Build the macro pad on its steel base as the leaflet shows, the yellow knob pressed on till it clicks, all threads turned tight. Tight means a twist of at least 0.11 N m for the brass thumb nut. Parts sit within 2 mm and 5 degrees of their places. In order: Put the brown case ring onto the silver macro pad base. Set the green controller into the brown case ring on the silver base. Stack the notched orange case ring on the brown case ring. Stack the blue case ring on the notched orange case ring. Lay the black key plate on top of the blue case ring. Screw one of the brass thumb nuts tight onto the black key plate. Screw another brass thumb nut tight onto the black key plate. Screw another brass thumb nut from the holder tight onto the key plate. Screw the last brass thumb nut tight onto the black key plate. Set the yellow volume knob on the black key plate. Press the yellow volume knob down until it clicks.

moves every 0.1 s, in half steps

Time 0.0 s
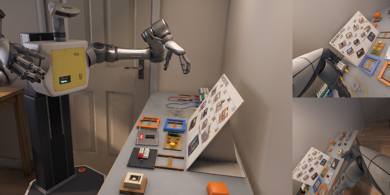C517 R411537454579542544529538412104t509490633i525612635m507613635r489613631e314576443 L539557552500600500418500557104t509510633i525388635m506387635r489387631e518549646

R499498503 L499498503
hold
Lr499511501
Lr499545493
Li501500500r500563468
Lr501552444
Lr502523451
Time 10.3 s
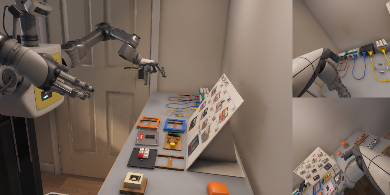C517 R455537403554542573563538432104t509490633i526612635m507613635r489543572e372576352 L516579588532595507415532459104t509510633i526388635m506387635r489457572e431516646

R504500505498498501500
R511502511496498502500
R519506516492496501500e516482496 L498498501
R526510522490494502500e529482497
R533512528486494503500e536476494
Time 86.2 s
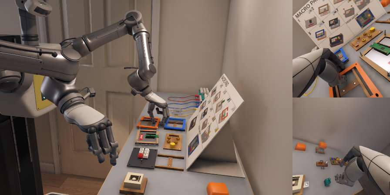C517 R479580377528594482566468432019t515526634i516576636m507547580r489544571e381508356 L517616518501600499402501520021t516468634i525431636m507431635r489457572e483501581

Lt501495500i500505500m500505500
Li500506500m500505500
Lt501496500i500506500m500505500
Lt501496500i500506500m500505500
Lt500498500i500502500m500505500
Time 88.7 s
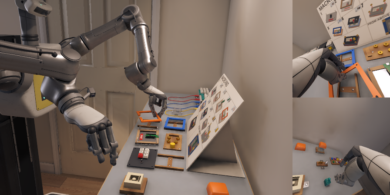C517 R479580377528594482566468432019t515526634i516576636m507547580r489544571e381508356 L516605516500600499404500472006t517462634i526440636m507439635r489454560e481495573

L490482491500460500500t502478492
L491482489500460500500t502478492
L488484487501460502500t501478492
L488484486501460502500t501478492
L488486486500460500500t501478492
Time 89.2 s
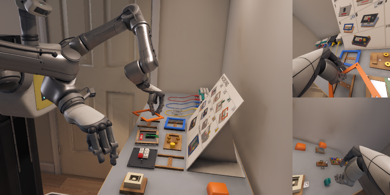C517 R479580377528594482566468432019t515526634i516576636m507547580r489544571e381508356 L514601513500600499420500440006t517462634i526440636m507439635r489454560e482494564

L488488486500460500500t501478492e504504455
L487490484500460500500t501478492
L487490484500460500500t501478492
L487494484500460500500t501478492
L485494484501460502500t501478492
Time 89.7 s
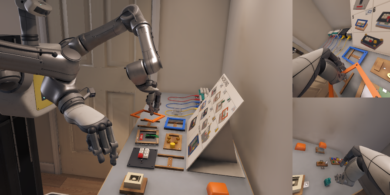C517 R479580377528594482566468432019t515526634i516576636m507547580r489544571e381508356 L511599508501600499446500416006t517462634i526440636m507439635r489454560e483496554

L485494484499460503500t501478492
L484494483498460501500t501478492
L487496484500460500500t501478492
L487498484500460500500t501478492
L487498484500460500500t501478492
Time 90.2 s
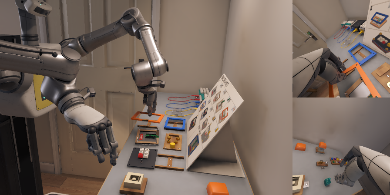C517 R479580377528594482566468432019t515526634i516576636m507547580r489544571e381508356 L508598503501600499479500402006t517462634i526440636m507439635r489454560e484500547

L484498483500460500500t501478492e503516475
L484498483500458500500t501478492e503518475
L485498484498458501500t501478492e504520479
L485498484498460501500t501478492
L487498484498460501500t501478492
